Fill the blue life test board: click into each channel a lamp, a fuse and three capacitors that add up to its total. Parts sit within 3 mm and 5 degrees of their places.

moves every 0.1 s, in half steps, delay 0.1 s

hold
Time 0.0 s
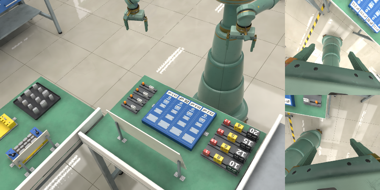C550 R459762596499600500404499526110e515705643 L596758527501600500404500527110e648710576

Le506500494
Le515498485
hold
hold
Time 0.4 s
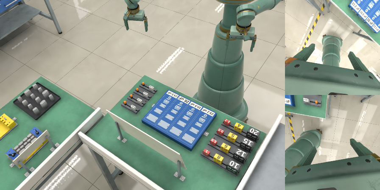C550 R459762596500600500404499526110e515704643 L595758527501600500404501527110e649710575

hold
hold
B502500498
B505499495
B510497491
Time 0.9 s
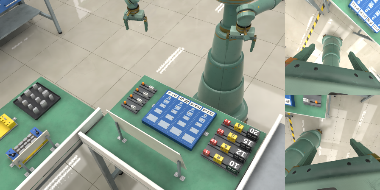C550 R459762596499600500404499527110e515704643 L595758527500600500404500528110e649710574

B515496486
B519495481
R499500498 B523494477
B526493475
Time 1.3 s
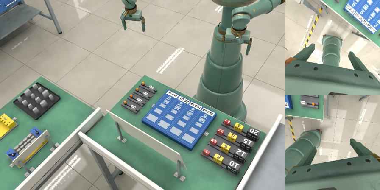C550 R454762597499600500405499531110e513704641 L587758521500600500405500532110e645710567

B529492472
B532491469
B533491468
B534491467
